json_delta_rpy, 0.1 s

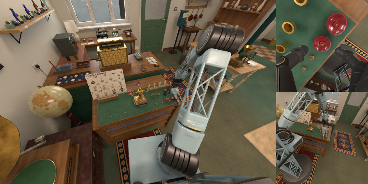R 602 -246 90, 0 0 -100, -76 -65 0, 70, tips 0 -48 176, 30 125 157, 0 45 178, -30 124 157. Base. Head -8 49. Camera 17 192 910, 65 -9 -75, -14 -99 0

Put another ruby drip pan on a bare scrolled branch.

{"arm": {"position": {"x": -0.3, "y": -0.1, "z": -5.0}}}
